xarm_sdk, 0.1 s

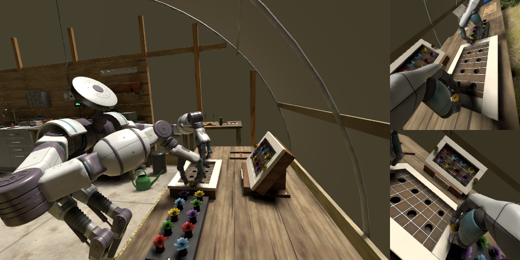R 750 -194 85, 0 -2 -100, 99 15 -1, 23, tips 20 36 153, 34 80 154, 8 80 153. L 750 128 87, 0 0 -100, -66 75 0, 21, tips 21 -38 152, 34 -79 154, 8 -81 155. Base. Camera 951 -925 445, -22 96 -18, 98 21 -6
right.set_servo_cartesian([749.7, -194.3, 84.6, -179.7, 0.9, 98.9])
right.set_gripper_position(164)
right.move_thumb(20.0, 36.5, 153.3)
right.move_index(33.9, 79.9, 154.4)
right.move_middle(8.4, 79.8, 153.5)
left.set_servo_cartesian([749.7, 128.2, 86.7, 179.9, 0.0, -138.7])
left.set_gripper_position(152)
left.move_thumb(21.4, -38.3, 152.3)
left.move_index(33.9, -78.7, 154.2)
left.move_middle(8.4, -81.1, 154.8)
base.move(0.0, 0.0, 0.0)

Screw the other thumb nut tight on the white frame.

right.set_servo_cartesian([751.4, -195.6, 84.6, -179.5, 0.2, 120.4])
right.set_gripper_position(212)
right.move_thumb(20.0, 32.5, 153.3)
right.move_index(33.8, 82.3, 154.4)
right.move_middle(8.4, 82.8, 153.5)
left.set_servo_cartesian([749.9, 128.2, 85.7, 180.4, 0.2, -117.2])
left.set_gripper_position(190)
left.move_thumb(22.0, -36.0, 152.8)
left.move_index(33.9, -81.7, 154.2)
left.move_middle(8.4, -83.4, 154.8)
